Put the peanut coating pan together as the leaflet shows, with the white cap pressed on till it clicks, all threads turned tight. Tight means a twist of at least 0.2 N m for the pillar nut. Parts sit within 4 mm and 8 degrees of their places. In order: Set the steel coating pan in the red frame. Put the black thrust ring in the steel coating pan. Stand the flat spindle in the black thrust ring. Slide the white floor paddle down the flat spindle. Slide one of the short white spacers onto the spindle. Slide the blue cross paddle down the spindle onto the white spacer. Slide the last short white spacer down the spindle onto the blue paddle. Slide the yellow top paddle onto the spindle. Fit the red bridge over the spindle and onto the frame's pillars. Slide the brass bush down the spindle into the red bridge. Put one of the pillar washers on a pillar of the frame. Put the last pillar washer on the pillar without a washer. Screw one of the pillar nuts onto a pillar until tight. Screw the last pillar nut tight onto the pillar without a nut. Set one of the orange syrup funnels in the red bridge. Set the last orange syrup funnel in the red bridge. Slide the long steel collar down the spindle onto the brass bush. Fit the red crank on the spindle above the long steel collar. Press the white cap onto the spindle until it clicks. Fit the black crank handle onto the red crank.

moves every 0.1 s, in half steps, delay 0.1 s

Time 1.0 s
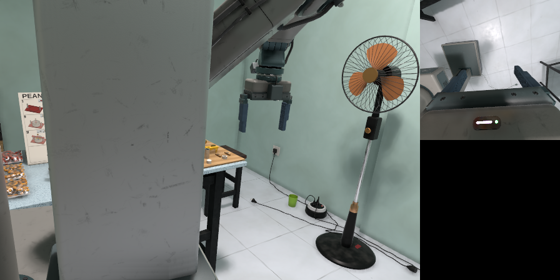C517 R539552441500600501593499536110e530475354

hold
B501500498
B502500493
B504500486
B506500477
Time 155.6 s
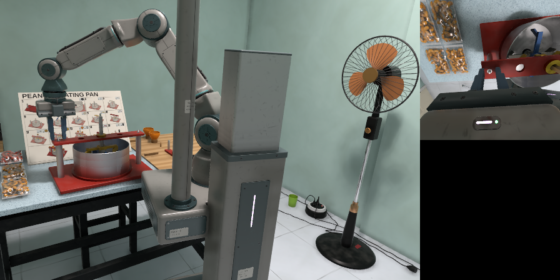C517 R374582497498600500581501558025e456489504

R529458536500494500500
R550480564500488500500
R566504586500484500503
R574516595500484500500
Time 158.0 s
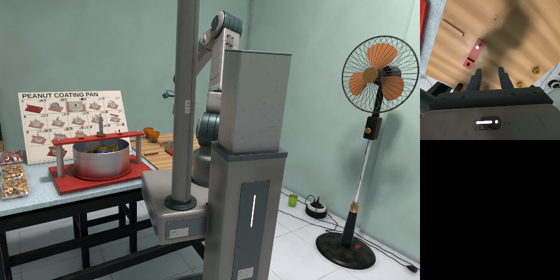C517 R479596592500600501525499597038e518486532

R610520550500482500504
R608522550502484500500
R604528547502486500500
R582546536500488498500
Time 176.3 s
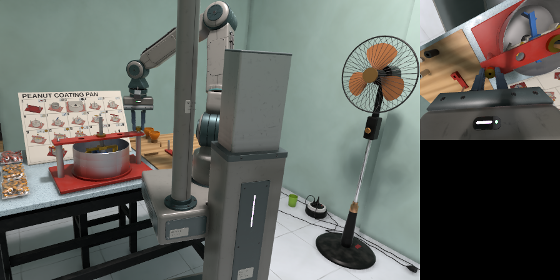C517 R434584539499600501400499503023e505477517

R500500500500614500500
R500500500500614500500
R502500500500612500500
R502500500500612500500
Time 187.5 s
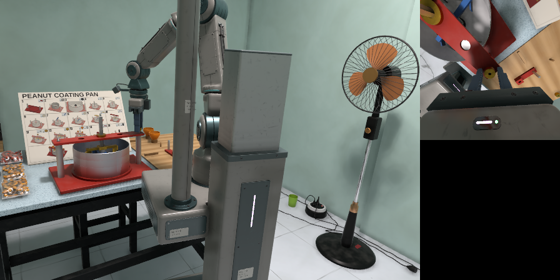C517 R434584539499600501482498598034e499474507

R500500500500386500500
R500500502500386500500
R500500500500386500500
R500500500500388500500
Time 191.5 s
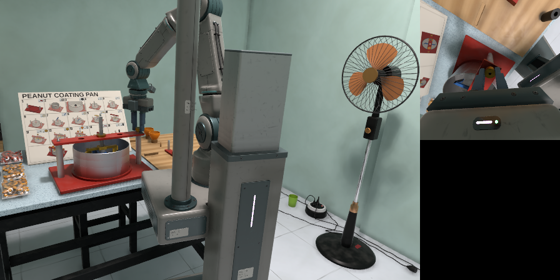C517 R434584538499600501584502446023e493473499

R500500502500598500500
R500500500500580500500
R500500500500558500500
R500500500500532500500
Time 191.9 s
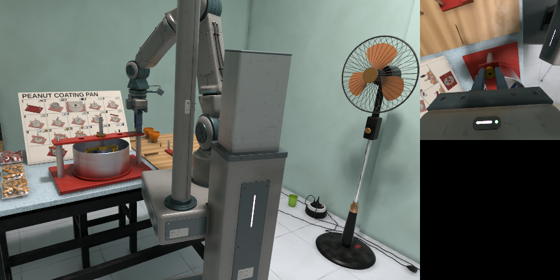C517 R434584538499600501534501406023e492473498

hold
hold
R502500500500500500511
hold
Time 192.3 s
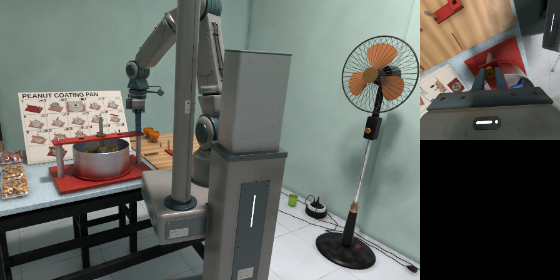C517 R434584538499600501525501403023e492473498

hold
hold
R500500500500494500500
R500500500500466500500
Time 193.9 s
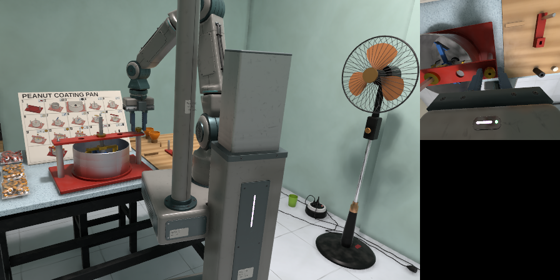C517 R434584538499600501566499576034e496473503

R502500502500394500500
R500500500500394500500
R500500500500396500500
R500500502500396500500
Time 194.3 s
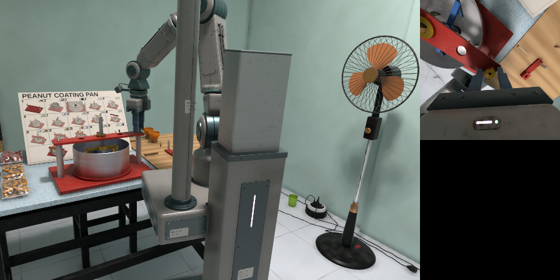C517 R434584539499600501503499600034e498474506

R500500500500394500500
R500500500500394500500
R500500500500394500500e517508527
R500500502500394500500
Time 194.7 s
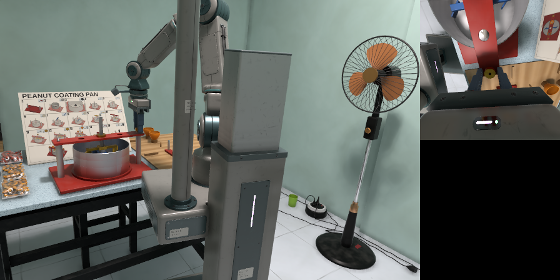C517 R434584539499600501432498573034e501475510

R500500502500396500500
R500500500500402500500
R500500500500410500500
R500500500500428500500
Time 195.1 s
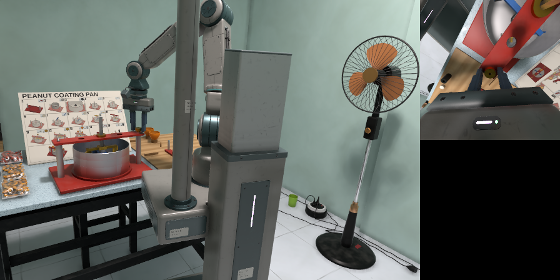C517 R434585539499600501400499507034e505477517

R500500500500448500467
R500500498500472500500
R500500500500490500500
hold
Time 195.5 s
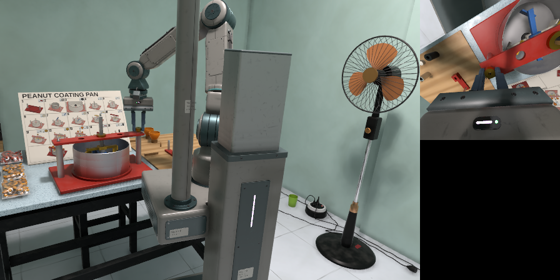C517 R434585539499600501403499474023e506479520

R500500500500506500500
R500500500500534500500
R500500500500564500500
R500500500500586500500
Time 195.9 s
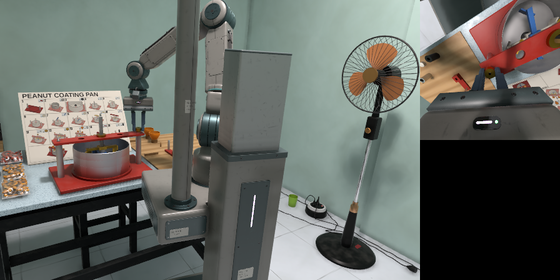C517 R434585539499600501400499491023e505477517

R500500500500598500500
R500500500500602500500
R500500500500604500500
R500500500500604500500
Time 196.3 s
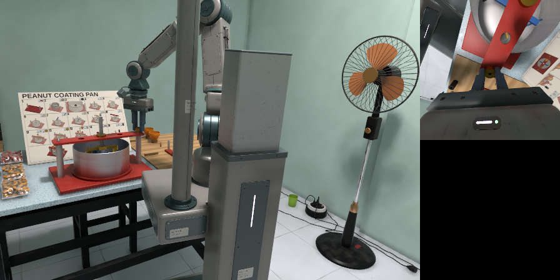C517 R434585539499600501419499559023e500475510

R500500500500604500500
R500500500500604500500
R500500500500604500500
R500500500500604500500
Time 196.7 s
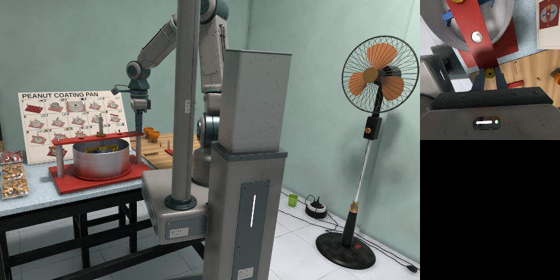C517 R434585539499600501483499599023e497474505

R500500500500602500500
R500500500500604500500
R500500500500604500500
R500500500500604500500
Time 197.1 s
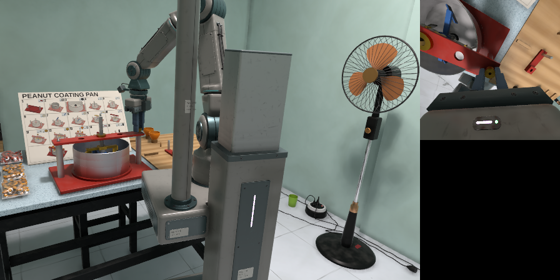C517 R434585538499600501556500583023e495473502

R500500500500604500500
R500500500500604500500e497500496
R500500500500602500500
R500500502500598500500
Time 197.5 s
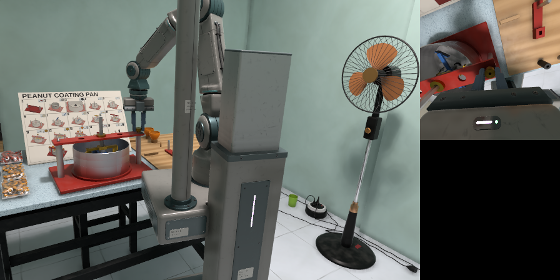C517 R434585538499600501599501511023e494473501

R500500502500590500500
R500500502500572500500
R500500502500554500500
R500500500500532500500
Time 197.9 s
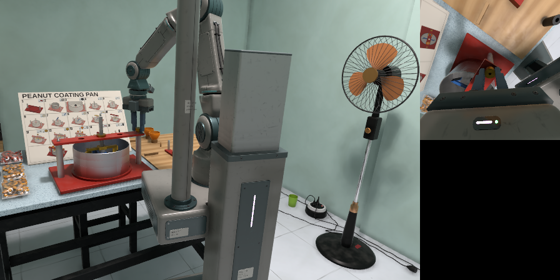C517 R434585538499600501593501463023e493473500

hold
hold
R500500500500502500515
hold
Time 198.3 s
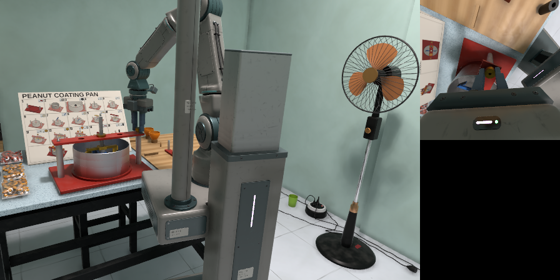C517 R434585538499600501589501455030e493473500

hold
hold
hold
hold
R500484500
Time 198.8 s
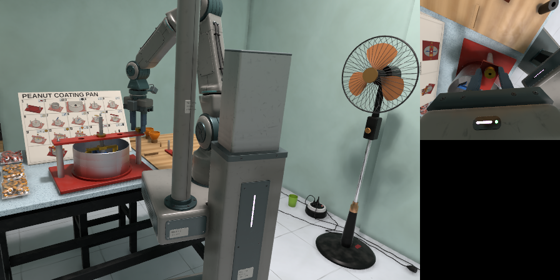C517 R434585538499600501589501454038e493473500

R502466502
R508448509500498500500
R518446523500494500500
R540478552500484500500
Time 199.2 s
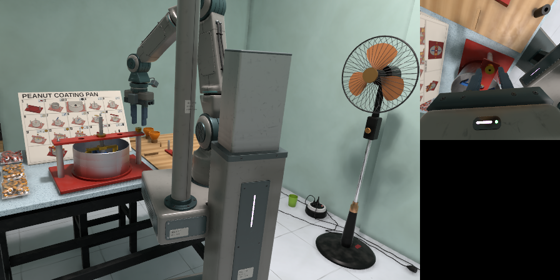C517 R437574542499600502590502457038e497471495

R560516577500476500500
R569536589500472500500
R573538591500472500503
R573538591500472500500
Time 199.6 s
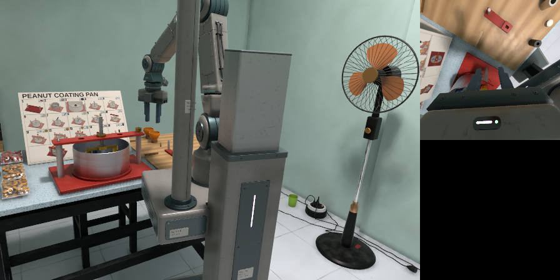C517 R451581561499600501597501477041e498473503

R571538591500472500500
R571538589500472500500
R571536591502474500500e524526569
R571536591502474500500
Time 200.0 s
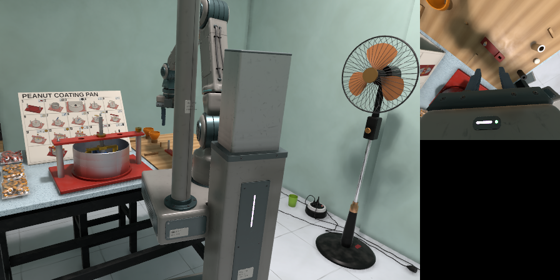C517 R465588578499600501600501494041e501478517

R571536589502472500500
R571538589502472498500
R571538591500472498500
R571538591500472500500
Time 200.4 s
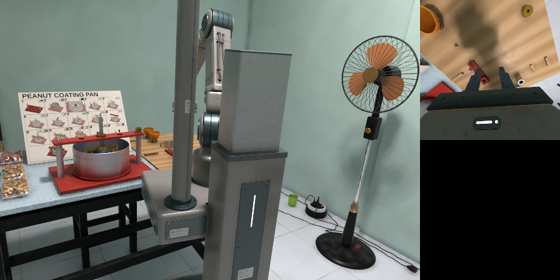C517 R482598601500600501598500518041e507486532

R571536589502474500500
R571536589502474500500
R568538588502474500500
R560542577502476500500
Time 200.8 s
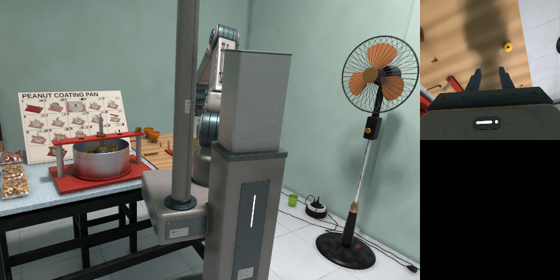C517 R495605617500600501594499534041e515498546

R547544561500480500500
R527542536
R511536514502496500500
R500520502
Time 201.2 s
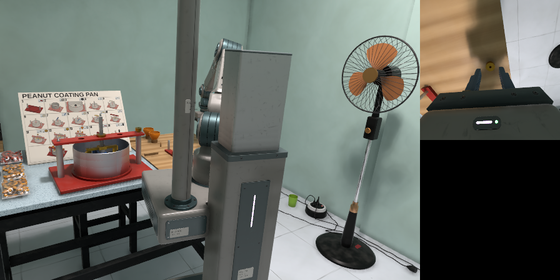C517 R502613626500600501590499543041e519507554

hold
R500500500
hold
R500500500
R500512500
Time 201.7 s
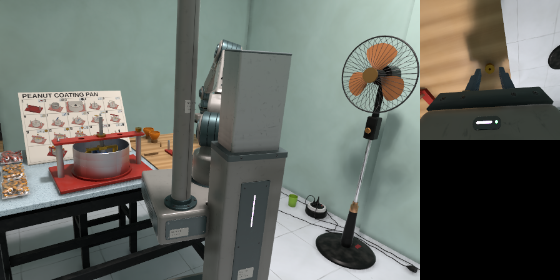C517 R502614626501600502590499543041e519507554

R500522498
R500528498
R498526500
R498516500
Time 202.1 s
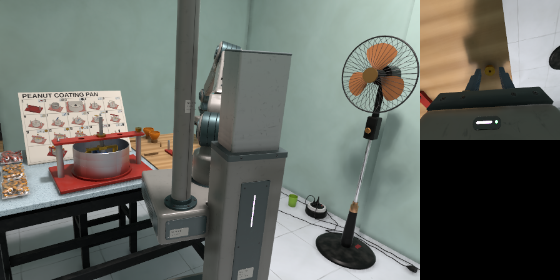C517 R502619626501600502590499543041e518510556

R500506500
hold
R500500500500500500460
hold
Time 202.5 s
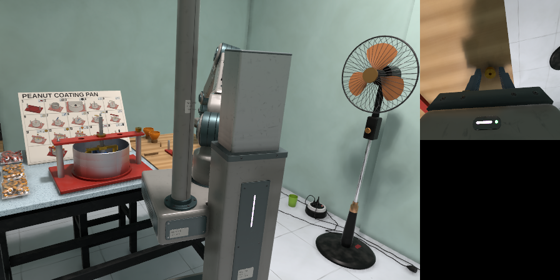C517 R502620626501600502590499543024e518510556

R500498500
hold
hold
R500500500
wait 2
R500482500
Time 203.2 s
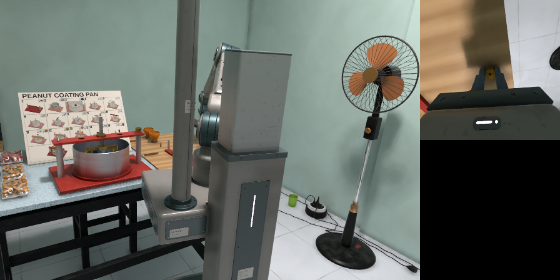C517 R502620626501600502590499543023e518510556

R498464498e508484486
R488442488500494500500
R471432475500484500500
R443436453500470500500
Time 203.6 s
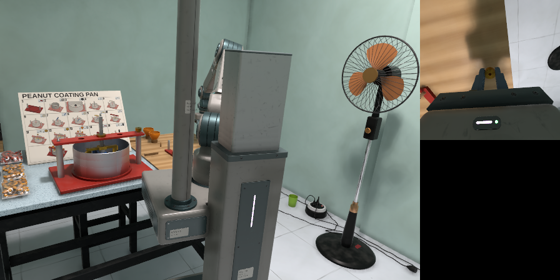C517 R499609624500600502588499548023e519504551

R421450433498458500500
R410458425498452500500
R407458423500452500500
R407458423500452500500
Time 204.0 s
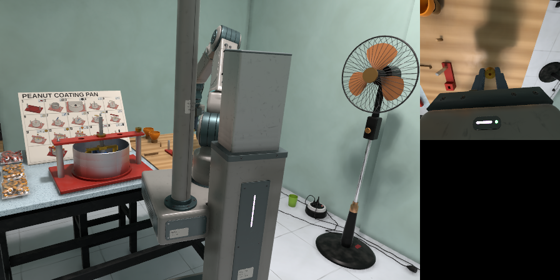C517 R478598606500600502564498577023e513493541

R409458423498452500500
R409460423498452500500
R409460423500452500500
R409458421500452500500
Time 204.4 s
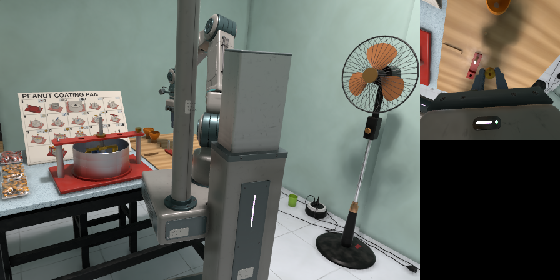C517 R459590589500600502532498595023e507486532

R411458420498452500500e480480469
R413458420498452500500e483482473
R415460420500452500500e479484471
R414458418500452500500
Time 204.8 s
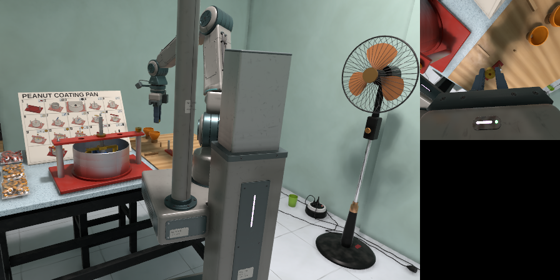C517 R440581571500600502497498600023e503481524

R414458416498452500500
R416458415498452500500
R418460415500452500500
R420460413500452500500
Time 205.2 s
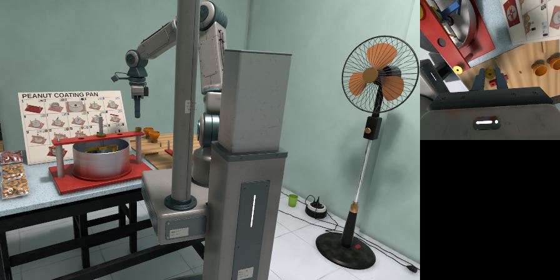C517 R422572553499600502462498592023e497479519

R420460413500452500500
R419458411500454500500
R421460410498454500500
R423460410498452500500e461512507
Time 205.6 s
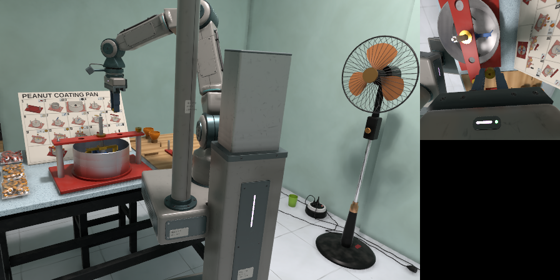C517 R405563533499600501432499574023e490480517

R423460410500452500500e455516508
R423460408500452502500
R423462408500452500500
R423468410500454500500
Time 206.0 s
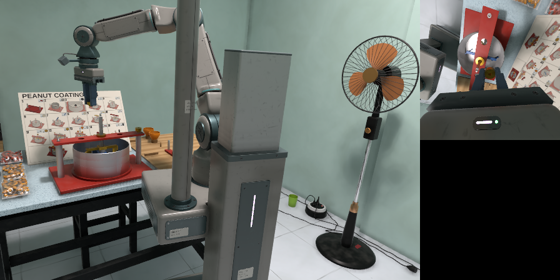C517 R391556516499600501413499549023e478484518

R426482412498454500500
R436518422498460500500
R447554438500468502500
R465580462500480502500
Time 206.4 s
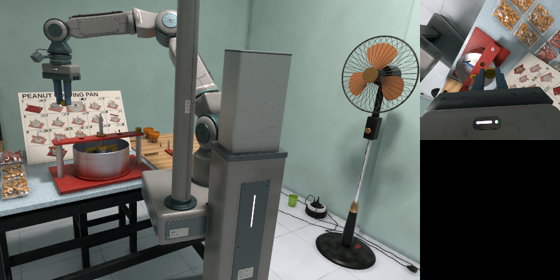C517 R375561497499600501402499519023e463491517

R484586480500490502500
R497570494
R502546500e490516514
R502522502500500500500e496512511
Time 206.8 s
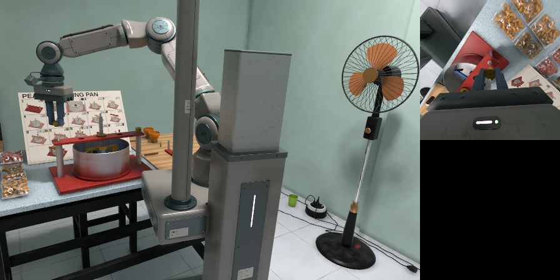C517 R374574496498600501401498517023e458496519

Re499504504
hold
hold
R500500500
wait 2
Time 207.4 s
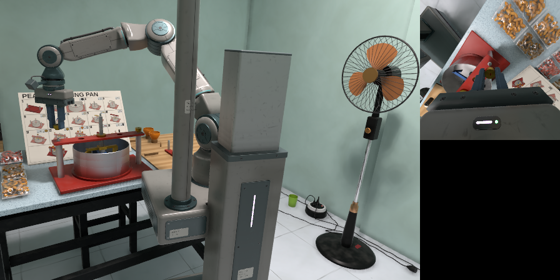C517 R374575496499600501401499517023e458496520

hold
R500510500
R502520500
R502524500
R500522500
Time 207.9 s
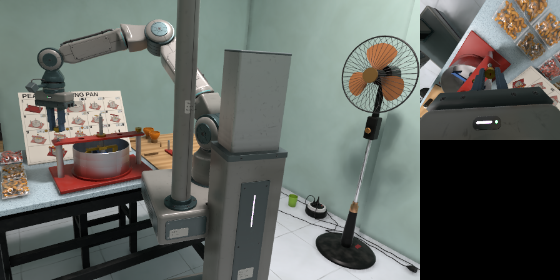C517 R375578496499600501401499517023e457497520

R500520498
R500516500
R500510500
R500510500
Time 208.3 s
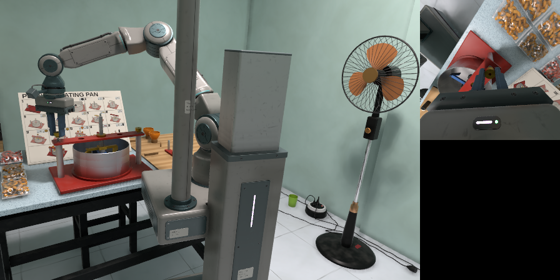C517 R374582496499600501401499517023e456498521

R500512500
R500510500
R502506500
hold
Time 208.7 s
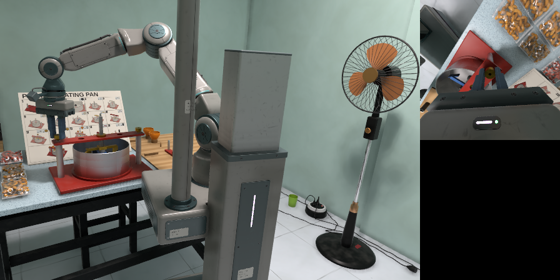C517 R374584496499600501401498517023e455499521

hold
R500502500500532500500
R500502500500566500500
R500502500500590500500
R500502500500600500500
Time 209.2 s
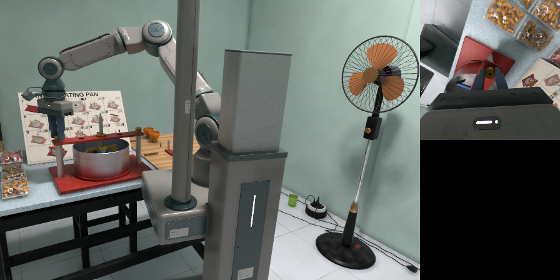C517 R374583496499600501416498555023e455496517

R500502500500604500500
R500502500500604500500e497488474
R500502500500606500500
R500502500500606500500
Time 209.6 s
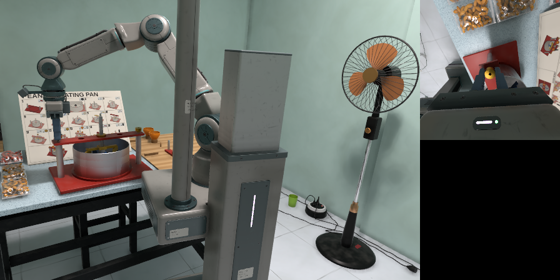C517 R374583496499600501488499599023e455493511

R500502500500604500500
R500502500500604500500
R500502500500604500500
R500502500500606500500
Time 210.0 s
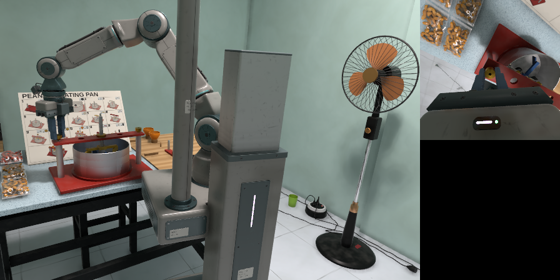C517 R374583496499600500561500579023e455490504

R500502500500606500500
R500502500500604500500
R500502500500604500500e499496480
R500502500500604500500
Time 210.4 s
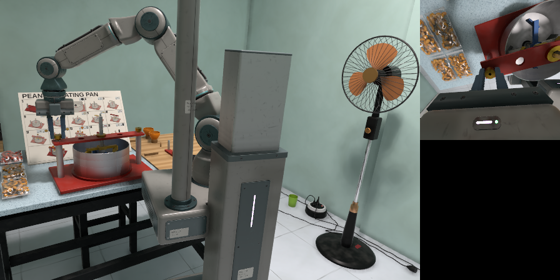C517 R374583496499600500597501523023e455489498

R500502500500606500500
R500502500500606500500
R500502500500604500500
R500502500500602500500
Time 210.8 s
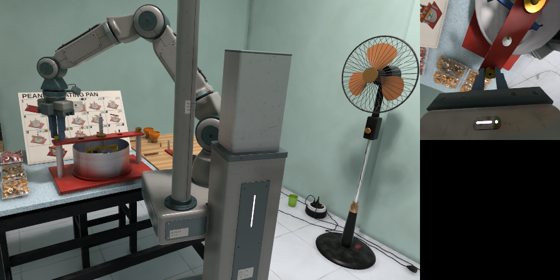C517 R374583496498600500586501448023e455488493

R500502500500598500500
R500502500500590500500
R500502500500572500500
R500502500500554500500
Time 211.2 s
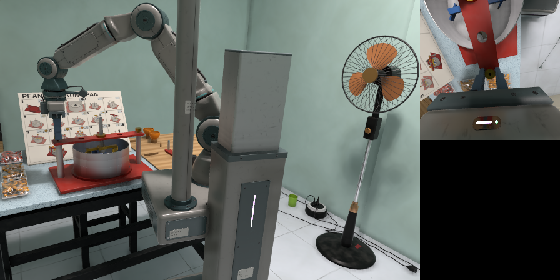C517 R374583496498600500537501407023e455487488

R500502500500530500500
hold
hold
R500502500500498500511
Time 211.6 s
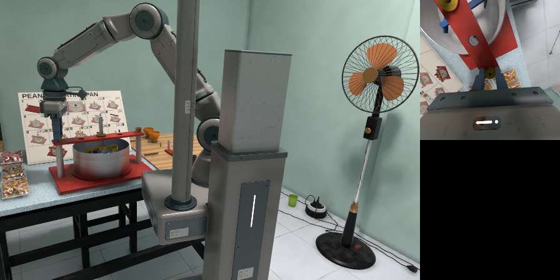C517 R374583496498600500524501403023e455487487

hold
hold
hold
R500500500500494500500
